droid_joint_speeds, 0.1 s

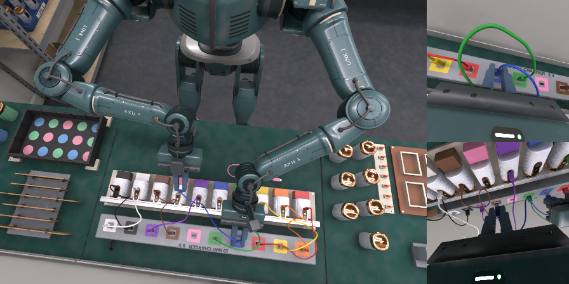R joints 77 26 -94 109 35 -82 89, 513 -48 163, 65 1 -76, -1 100 1, 11. L joints 78 29 -102 86 29 -56 -95, 638 132 114, 74 1 -67, 2 -100 0, 15. Torso joints 422. Base. Camera 606 63 825, -34 -5 -94, -13 99 -1

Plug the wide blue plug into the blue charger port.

[0.00, 0.00, 0.00, 0.00, 0.00, 0.00, 0.00, 1.00, -0.04, -0.07, 0.00, -0.09, -0.02, -0.05, 0.06, 1.00, 0.000, 0.000, 0.000, 0.00]
